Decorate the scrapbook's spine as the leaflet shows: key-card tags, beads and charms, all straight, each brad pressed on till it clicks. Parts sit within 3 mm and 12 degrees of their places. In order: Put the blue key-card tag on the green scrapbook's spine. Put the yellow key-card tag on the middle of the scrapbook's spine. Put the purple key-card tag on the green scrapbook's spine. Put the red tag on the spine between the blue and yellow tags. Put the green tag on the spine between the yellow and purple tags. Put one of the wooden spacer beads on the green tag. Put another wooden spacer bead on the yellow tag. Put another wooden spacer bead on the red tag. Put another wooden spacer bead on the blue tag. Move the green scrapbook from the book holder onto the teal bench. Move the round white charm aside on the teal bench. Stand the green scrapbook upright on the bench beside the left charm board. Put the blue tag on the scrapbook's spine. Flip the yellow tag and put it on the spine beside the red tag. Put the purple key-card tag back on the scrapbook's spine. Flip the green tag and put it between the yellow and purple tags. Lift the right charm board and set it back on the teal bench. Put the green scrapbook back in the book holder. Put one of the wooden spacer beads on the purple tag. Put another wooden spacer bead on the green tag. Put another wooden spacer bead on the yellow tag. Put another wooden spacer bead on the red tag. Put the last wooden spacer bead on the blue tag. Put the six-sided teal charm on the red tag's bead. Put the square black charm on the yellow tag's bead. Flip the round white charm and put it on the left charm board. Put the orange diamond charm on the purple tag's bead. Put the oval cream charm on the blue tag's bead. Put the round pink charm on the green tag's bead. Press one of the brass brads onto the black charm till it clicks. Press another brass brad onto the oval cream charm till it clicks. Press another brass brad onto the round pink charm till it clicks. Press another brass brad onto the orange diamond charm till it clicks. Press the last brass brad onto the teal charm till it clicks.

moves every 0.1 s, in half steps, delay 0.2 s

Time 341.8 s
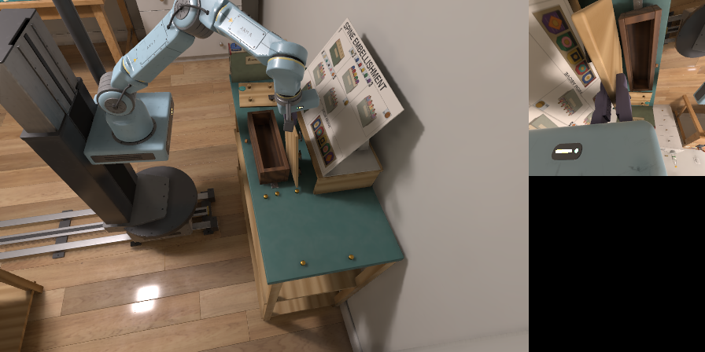C556 R527652398515599503403515481007e460607453

R511500434500500494500
R513500436501500493500
R511502434
R511502434501500496500
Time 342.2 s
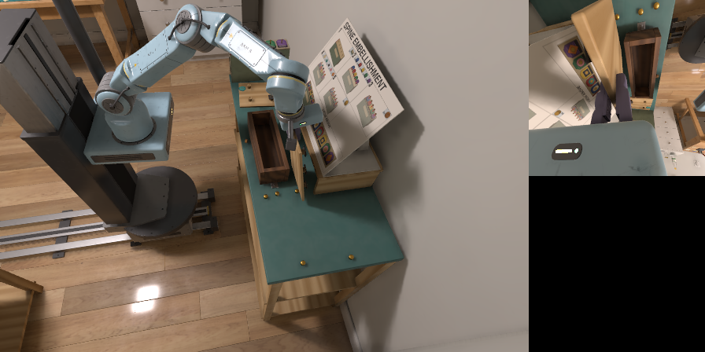C556 R529653385518598503404519481007e463610441

R513504436503500494500
R509506446501500493500
R505510462
R503514481500500497500
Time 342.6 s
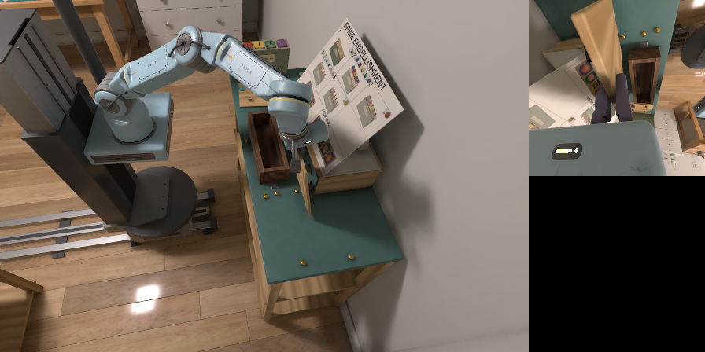C556 R532653370522597505404523481007e464616426

R498518493
R489514498500500497500
R479508497
R470500494
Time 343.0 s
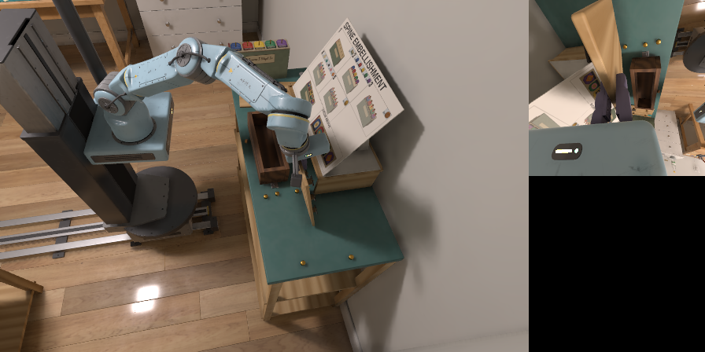C556 R532657365524597505405525481007e465619421

R463498493501500499500
R464498495
R473498494
R484494496
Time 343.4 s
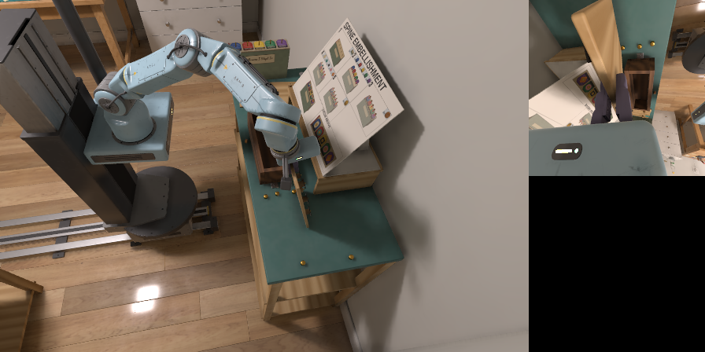C556 R526658364526597505405526481007e463615425

R496484499
R501478501
R504480501500500497500
R503486500
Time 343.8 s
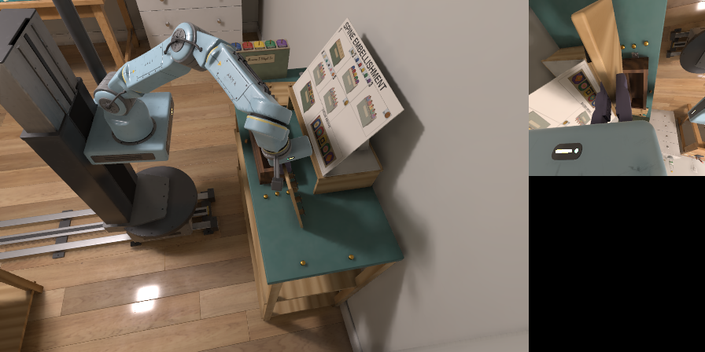C556 R523657363526597505405526481007e462613426

hold
R500498500
hold
R500498500
